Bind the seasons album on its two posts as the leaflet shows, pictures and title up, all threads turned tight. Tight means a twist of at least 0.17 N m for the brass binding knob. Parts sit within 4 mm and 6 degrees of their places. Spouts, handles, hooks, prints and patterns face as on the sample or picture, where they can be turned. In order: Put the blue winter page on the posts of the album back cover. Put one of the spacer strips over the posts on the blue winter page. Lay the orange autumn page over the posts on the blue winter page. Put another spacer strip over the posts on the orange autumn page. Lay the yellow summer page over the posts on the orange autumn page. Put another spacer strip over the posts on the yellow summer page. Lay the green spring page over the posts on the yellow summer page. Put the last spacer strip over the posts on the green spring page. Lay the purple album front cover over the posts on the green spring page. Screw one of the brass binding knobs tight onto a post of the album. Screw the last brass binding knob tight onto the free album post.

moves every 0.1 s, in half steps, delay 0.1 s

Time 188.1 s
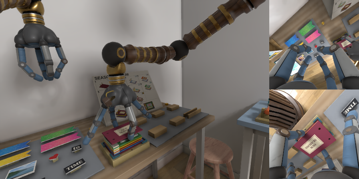C511 R485561361501600499442501582093t500444679i636500666m500556678r361500664e564486429 L417504371500600506571496570034t500527679i527500679m500473679r473500679e444479277

R504512500
R502512500t500501500i504500497m500498500r499500499
R502508500i501500499m500499500
Rt500499500i501500500m500501500r499500500
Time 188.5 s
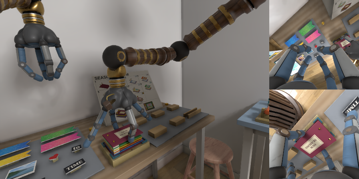C511 R485564361501600499442501582093t500443679i637500666m500556679r361500664e564487428 L417504371500600506571496570034t500527679i527500679m500473679r473500679e444479277

Ri499500501m500501500r499500499
Rt500498500m500502500
Rt500497500m500503500
Rt500495500i502500499m500505500r498500498
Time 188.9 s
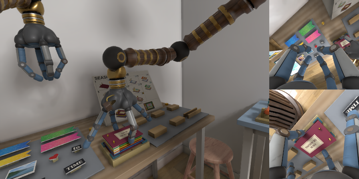C511 R485564361501600499442501582096t500442679i636500666m500558679r361500664e565487428 L417504371500600506571496570034t500527679i527500679m500473679r473500679e444479277

Ri506500495r496500497
Ri507500494m500503500r495500496
Rr496500496 L504498500e496494498
R504492500r497500498e494492502 L514500506502502504500e494486488
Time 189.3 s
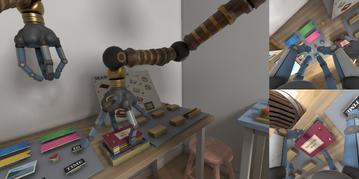C511 R485564361501600499442501582105t500437679i640500663m500562679r356500660e565487428 L417504371500600506571496570034t500527679i527500679m500473679r473500679e444479277

R506482502500500502500i505500496r498500498 L528504513506506508500e493480478
R516474508502500506500 L549512523510510514500e497480470
R532472517502500512500i505500496 L567520534515514520500e497476466
R555476532503500520500 L581526542517516526500e499484472
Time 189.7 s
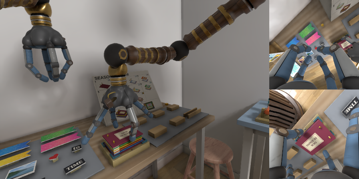C511 R487560363497600500442498582105t500437679i644500659m500562679r355500658e568486434 L424507375492599511575498566034t500527679i527500679m500473679r473500679e443474270

R573484546503500526500e592514571 L589528546517518528500e508512490
R579492552503500530500e602504577 L587526546515518524500e514532506
R581496550505500530500i502500498e610502569 L581526544513518520500e512532516
R585498552505500526500e616506559 L579528544508518514500e509526526
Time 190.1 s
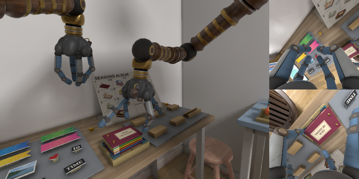C511 R501557373476597502444484581105t500437679i644500659m500562679r354500658e592488451 L442513386475594524583507556034t500527679i527500679m500473679r473500679e445478271

R588498554505500520500e622502553 L583530544506518510500e503524540
R590496556504500512500i503500497e611490547 L585530548502520504500e501522552
R590494556504500502500e595476541 L587528550500520500500e502518560
R590496558502502492500e583466538 L587528550500520498500e502516562
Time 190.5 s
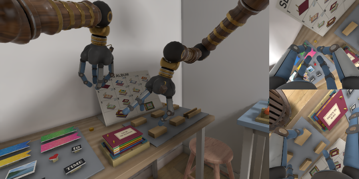C511 R520556386462592505447474581105t500437679i644500660m500562679r354500658e617486462 L459520397474591531589511543034t500527679i527500679m500473679r473500679e445482282

R588496560502502488500e575460536 L585530548500520498500e506518562
R588496558504500486500e573456532 L585530548498522498500e506518566
R588496558504500486500e573452528 L585528548500522500500e508516570
R588496560502502486500e575448526 L585528548500520500500e512516568
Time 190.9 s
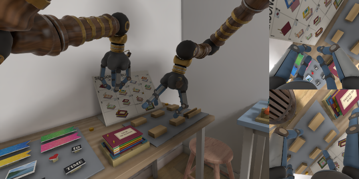C511 R540556399469595507446476580105t500437679i644500660m500562679r354500658e636477469 L478527409480592534595511528034t500527679i527500679m500473679r473500679e446486297

R588496560502502486500e577446522 L587528548500520498500e516516568
R588496558502500486500e577442518 L585528548502520498500e518514566
R588496558504500486500e576440514 L585530548502520500500e520516567
R588496558504502486500e574438508 L585530548502520500500e524516569
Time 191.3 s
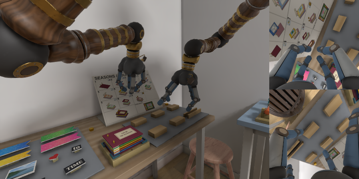C511 R559555412478597508444480581105t500437679i644500660m500562679r354500658e654465473 L497534420485592537599510513034t500527679i527500679m500473679r473500679e450489313

R586496558502502486500e574436504 L583528548502520500500e526514565
R586494558502500488500e576434500 L585528548504522500500e528512563
R586494558504502488500e574434494 L585530546504522500500e530510563
R588496556504502490500e574434488 L583530546504520500500e532510563
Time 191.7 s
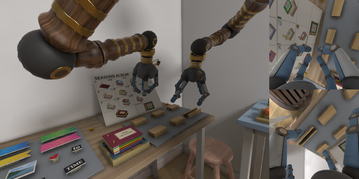C511 R579554426487599510443484581105t500437679i644500660m500562679r354500658e672450473 L516541432491591539599511497034t500527679i527500679m500473679r473500679e456492328

R588496554504500492500e576432482 L581528546504520500500e536510561
R586494554504500494500e575434476 L581528548504520500500e538508561
R586494556504500494500e573434470 L577528552504520500500e540504561
R581496552504502494500e565438468 L570530558500520500500e542496571
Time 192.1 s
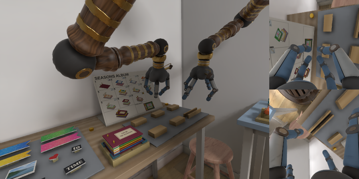C511 R598553439492599513442485580105t500437679i644500660m500562679r354500658e691435467 L535548444497591542598512482034t500527679i527500679m500473679r473500679e465494343

R573494548506502496500e555444470 L560530564492520502500e546486583
R555496536 L548532573484518504500e557472596
R535496521502500498500 L538530581476518505500e573474600
R518498509 L532528579472518505500
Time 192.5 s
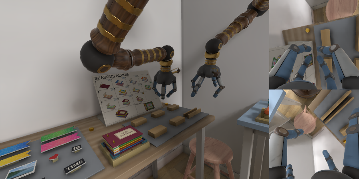C511 R613553449494599516443484580105t500437679i644500660m500562679r354500658e701425462 L548555459499595533594512467034t500527679i527500679m500473679r473500679e478489364

R506498502 L530526571472516503500
L528522565474514503500
L524520557478512503500
R500498496 L521520551480512501500
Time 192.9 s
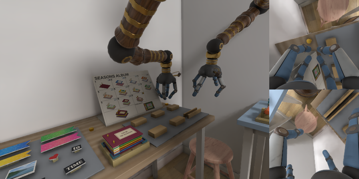C511 R614553451495599516442484580105t500437679i644500660m500562679r354500658e701425461 L555562475500599511589505454034t500527679i527500679m500473679r473500679e497481384

L517518540486510500500
L511514524492506500500
L502506510496502500500
L500500502
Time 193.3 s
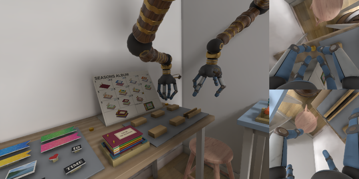C511 R615553451495599516443484580105t500437679i644500660m500562679r354500658e701425461 L558567482500600499586500448034t500527679i527500679m500473679r473500679e510477391

hold
L498498496
hold
hold
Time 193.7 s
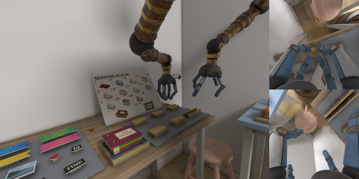C511 R614553450495599516442484580105t500437679i644500660m500562679r354500658e701425461 L558567483500600499586500448034t500527679i527500679m500473679r473500679e510477391

hold
hold
hold
R496498496 L496498494
hold
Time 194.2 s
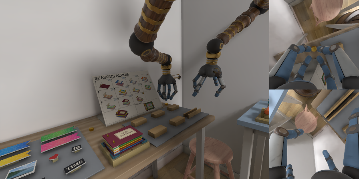C511 R614553450495599516443484580105t500437679i644500660m500562679r354500658e701425462 L558567482500600500586500448034t500527679i527500679m500473679r473500679e510478391

R498498496
hold
hold
L500496498500498502500
L500496500496494506500
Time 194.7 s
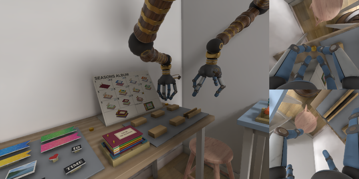C511 R614552450495599516443484580105t500437679i644500660m500562679r354500658e701425462 L558567482500600500586500449034t500527679i527500679m500473679r473500679e510478391

L502496500494490510500
L502496500494486512500
L500496502494488510500
L500496500496492508500
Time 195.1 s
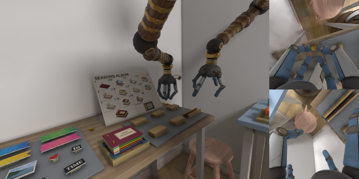C511 R614553450495599516443484580105t500437679i644500660m500562679r354500658e701425462 L558566483493600495590504456034t500527679i527500679m500473679r473500679e518475395

hold
hold
L498498496500500500500
hold
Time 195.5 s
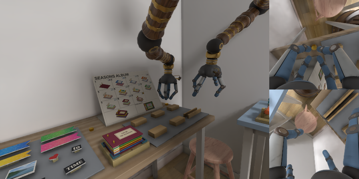C511 R614552450495599516443484580105t500437679i644500660m500562679r354500658e701425462 L558566483490599493590506458034t500527679i527500679m500473679r473500679e520474395

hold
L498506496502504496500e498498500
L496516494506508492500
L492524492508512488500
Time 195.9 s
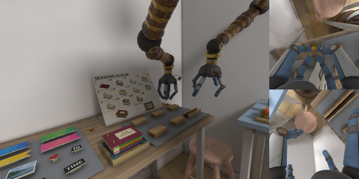C511 R614553450495599516443484580105t500437679i644500660m500562679r354500658e701425462 L557568483492600494590505456034t500527679i527500679m500473679r473500679e517475394

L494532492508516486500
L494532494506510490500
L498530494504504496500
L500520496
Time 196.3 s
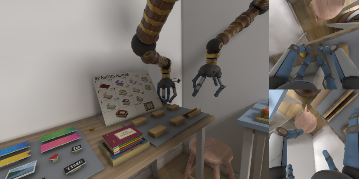C511 R614552450495599516442484580105t500437679i644500660m500562679r354500658e701425462 L556575482500600499586500449034t500527679i527500679m500473679r473500679e513480391

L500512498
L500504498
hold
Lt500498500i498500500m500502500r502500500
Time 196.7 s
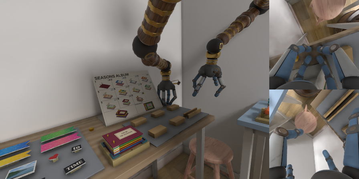C511 R614552450495599516443484580105t500437679i644500660m500562679r354500658e701425462 L557577483500600500586500448033t500526679i527500679m500473679r473500679e514481390

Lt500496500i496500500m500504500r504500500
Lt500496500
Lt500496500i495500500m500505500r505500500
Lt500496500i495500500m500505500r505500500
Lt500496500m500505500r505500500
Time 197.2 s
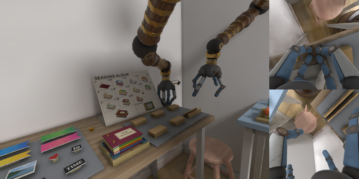C511 R614553450495599516443484580105t500437679i644500660m500562679r354500658e701425462 L557577482500600500586500448024t500521679i522500679m500478679r478500679e513481390

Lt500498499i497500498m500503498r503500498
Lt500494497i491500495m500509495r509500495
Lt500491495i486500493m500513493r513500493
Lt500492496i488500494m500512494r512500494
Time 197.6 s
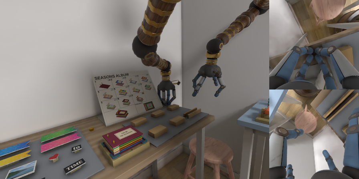C511 R614553450495599516443484580105t500437679i644500660m500562679r354500658e701425462 L556578482500600500586500449011t500516677i515500676m500485676r485500676e514481390

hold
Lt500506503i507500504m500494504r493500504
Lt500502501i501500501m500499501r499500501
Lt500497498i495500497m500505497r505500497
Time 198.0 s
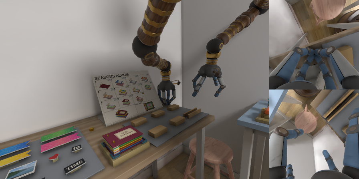C511 R614552450495599516443484580105t500437679i644500660m500562679r354500658e701425462 L556578482500600500586500448009t500515677i513500676m500487676r487500676e514481390

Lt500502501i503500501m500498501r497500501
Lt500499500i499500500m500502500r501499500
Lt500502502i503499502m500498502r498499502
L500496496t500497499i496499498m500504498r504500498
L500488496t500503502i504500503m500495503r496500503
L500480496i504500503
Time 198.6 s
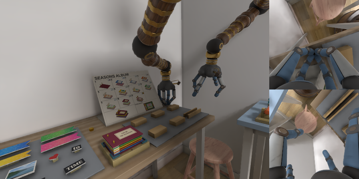C511 R614552450495599516443484580105t500437679i644500660m500562679r354500658e701425462 L557577482500600500586500448007t500514677i513500676m500488676r487500676e513481390

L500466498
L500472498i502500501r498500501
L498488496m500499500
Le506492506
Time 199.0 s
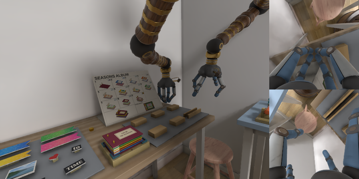C511 R614552450495599516443484580105t500437679i644500660m500562679r354500658e701425462 L557572482500600500586500448016t500518679i517500679m500483679r483500679e511480390

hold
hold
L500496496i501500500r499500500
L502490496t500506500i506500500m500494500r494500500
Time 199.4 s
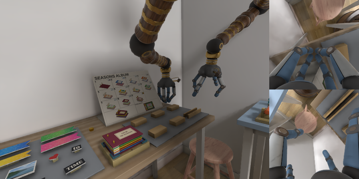C511 R614553450495599516443484580105t500437679i644500660m500562679r354500658e701425462 L557572482500600500586500448016t500518679i518500679m500482679r482500679e511479391

L504480494t500509500i509500500m500491500r491500500
L506464492
L510450492
L514442490
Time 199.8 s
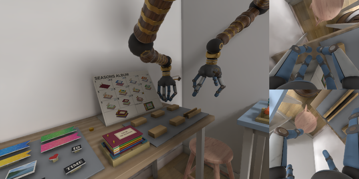C511 R614553450495599516443484580105t500437679i644500660m500562679r354500658e701425462 L558566482500600500586501448032t500526679i525500679m500474679r475500679e508477391

L514438488e490476508
L514438488e492474510
L514438488e494474510
L514442488
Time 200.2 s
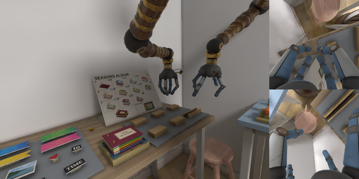C511 R614553450495599516443484580105t500437679i644500660m500562679r354500658e701425462 L561553480499600501586501448034t500527679i527500679m500473679r474500679e504472392

L512446490
L508460492
L504476494
L502488496
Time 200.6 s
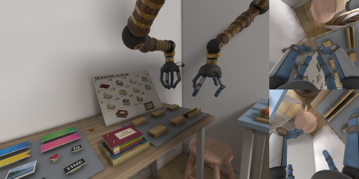C511 R614552450495599516443484580105t500437679i644500660m500562679r354500658e701425462 L563543478499600500586501449034t500527679i527500679m500473679r474500679e503469392

hold
hold
hold
hold
R502498500496500500500 L500498496500496500500
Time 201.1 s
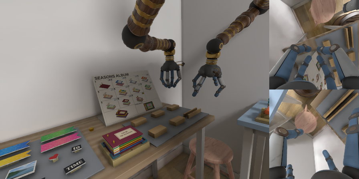C511 R614552450495599516443484580105t500437679i644500660m500562679r354500658e701425462 L563542478500600500586500448034t500527679i527500679m500473679r474500679e503469392

R506496506490500500500 L500498496500490500500
R510496514482498501500 L500496498500480500500
R515494520474498501500e504456494 L500496498502472500500
R517492528468498501500e518478486 L500496496502468500500
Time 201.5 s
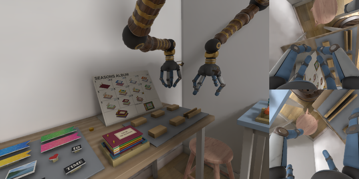C511 R616552453495600503442495581105t500437679i644500660m500562679r354500658e701418461 L564542478500600500592500461034t500527679i527500679m500473679r474500679e504470392

R521492529466498501500e525506481 L500494496500464500500
R521494527464498501500e516516490 L500494496500462500500
R521494527464498501500e500522500 L500494496500464500500
R517494526466498501500e498524504 L498496498500464500500
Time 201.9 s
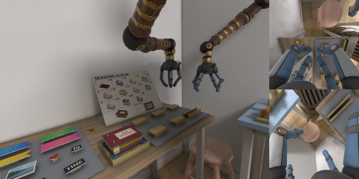C511 R621551459494597476441516579105t500437679i644500660m500562679r354500658e705419458 L564541478500600500599500489034t500527679i527500679m500473679r474500679e504472392

R515494522470500501500 L498494498500464500500
R510496514480500501500 L500494496500464500500e506500502
R506496506488498500500 L502494496502464500500
L500494496502466500500
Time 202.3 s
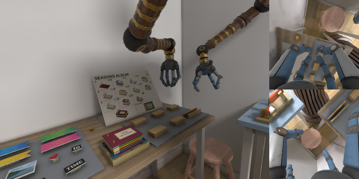C511 R623550463494591460440529574105t500437679i644500660m500562679r354500658e705424458 L564540478500600500598500517034t500527679i527500679m500473679r474500679e504473391

R500498498498500498500 L498496496500470500500
L498496496500478500500
L500498498500486500500
hold
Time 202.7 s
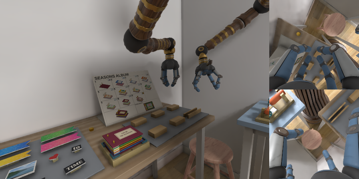C511 R623550463495591458440530574105t500437679i644500660m500562679r354500658e705424459 L563540478500600500594500535034t500527679i527500679m500473679r474500679e505474391

hold
R500498496 L500496496
hold
hold
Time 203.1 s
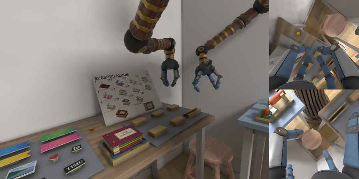C511 R623550463495591459440530574105t500437679i644500660m500562679r354500658e705424459 L564540478500600500594500535034t500527679i527500679m500473679r474500679e505474391

hold
R498498498 L498498496
R494498498 L494498496500498500500 B500500498
R488498498500498500500 L488498494 B500500495
R484498498500496500500 L482498493500498500500 B500500492
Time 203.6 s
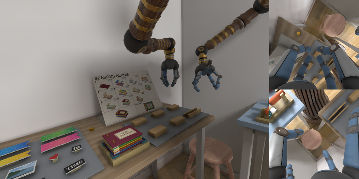C511 R623550463495591458440530574105t500437679i644500660m500562679r354500658e705424459 L563540478500600500594500535034t500527679i527500679m500473679r474500679e505474391

R480498501502496500500 L478498491500496500500e486496494 B500500490
R476498501502496500500 L474498491500494500500 B500500488
R472498501500494500500 L470498489500494500500 B500500487
R468498503500494500500 L464498489500494500500 B500500485
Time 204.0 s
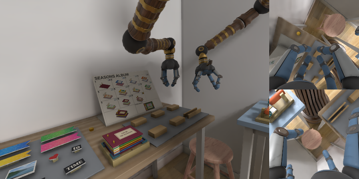C511 R623550463495591459440530574105t500437679i644500660m500562679r354500658e705426458 L563540478500600500593500535034t500527679i527500679m500473679r474500679e503475392

R462498503500494500500 L460498487500494500500 B500500483
R460498501500492500500e461510527 L456498485500492500500 B500500481
R458498501500492500500e459510529 L454500485500492500500 B500500479
R456498503502492500500e459510527 L452498485500492500500 B500500478
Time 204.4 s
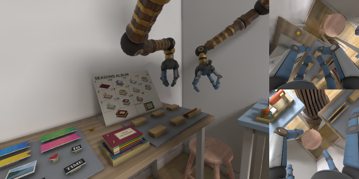C511 R623550463495591458440531574105t500437679i644500660m500562679r354500658e706427458 L563540478500600500594500535034t500527679i527500679m500473679r474500679e500477394

R454498503502492500500e459512527 L452498485500492500500 B500500478
R452498503500490500500e455512529 L450496485500490500500 B500500478
R452498503500490502500e457514527 L448500483500490500500 B500500477
R454498505500492500500 L448498485500490500500 B500500477
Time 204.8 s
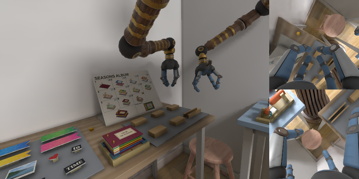C511 R623550463495591459440530574105t500437679i644500660m500562679r354500658e707429456 L563540478500600501594499535034t500527679i527500679m500473679r474500679e497480396

R454498503500492500500 L450498483500492500500e470502485 B500500478
R454498503500492500500 L450498485498492500500e470502485 B500500478
R456498503502492500500 L452498485500492500500e474504487 B500500479
R458498503502492500500 L456498485500492502500 B500500480
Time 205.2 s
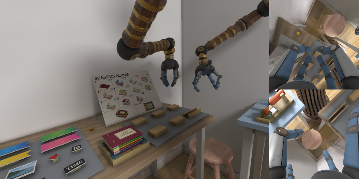C511 R623550463495591459440530574105t500437679i644500660m500562679r354500658e708431455 L563540478500600500594499535034t500527679i527500679m500473679r474500679e495481399

R460498501500492500500 L456498487500492502500 B500500481
R464498501500492500500 L460500487498492500500 B500500482
R468498503500494502500 L466500489498494500500 B500500484
R470498501500496502500 L470498491500496500500 B500500486
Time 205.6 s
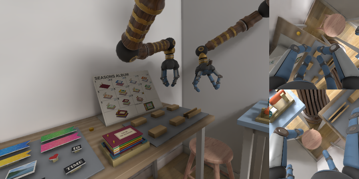C511 R623550463495591458440530574105t500437679i644500660m500562679r354500658e708433453 L564540478500600500594500535034t500527679i527500679m500473679r474500679e494483401

R476498501502496500500e470502517 L474498491500496500500 B500500488
R478498501502496500500 L478498493500496500500 B500500491
R484498500500498500500 L482498495500496500500 B500500493
R490498498500498500500 L488498494e492494500 B500500495
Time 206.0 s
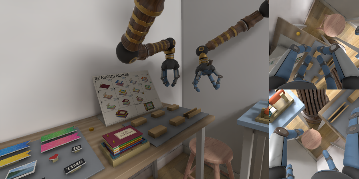C511 R623550463494591459440530574105t500437679i644500660m500562679r354500658e708433452 L564540478500600500594500535034t500527679i527500679m500473679r474500679e494485402

R494498498 L494498496
hold
hold
L498498498
L496502502500504500500
